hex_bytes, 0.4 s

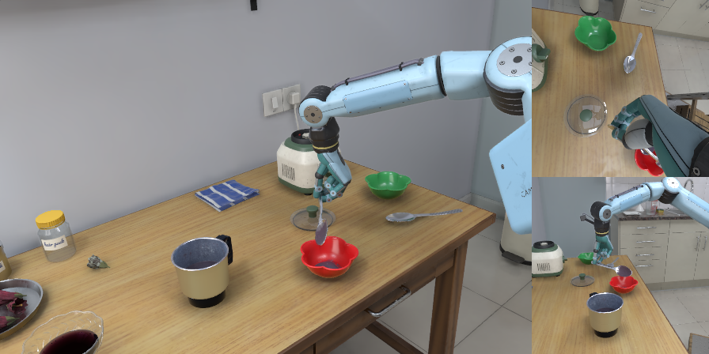R 95 493 956, -48 87 12, 87 49 0, 0, tips 16 42 124, 25 53 125, 7 54 125, -10 43 56, -22 41 51. Camera 1370, -3 41 91, 100 8 0

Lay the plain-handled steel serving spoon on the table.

7475BDB1D6FE756886FFF800800800800800800800800800800800800800800800
